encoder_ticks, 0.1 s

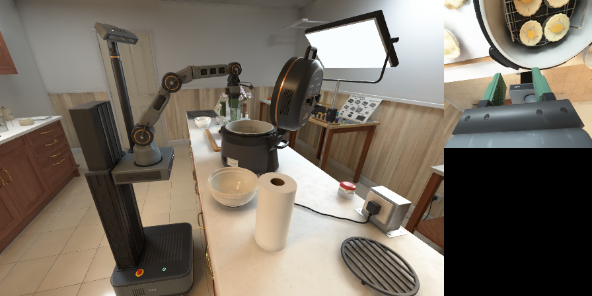R joints -7 28 58 2 94 3, 569 65 351, 0 3 -100, 7 -100 -3, 50. Torso joints 568. Base. Camera 355 -1008 545, 12 91 -40, 99 -14 -1
1971,2368,2710,2065,3114,2079,50,568,0,0,2048

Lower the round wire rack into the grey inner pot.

1983,2300,2775,2061,3120,2068,80,568,0,0,2048
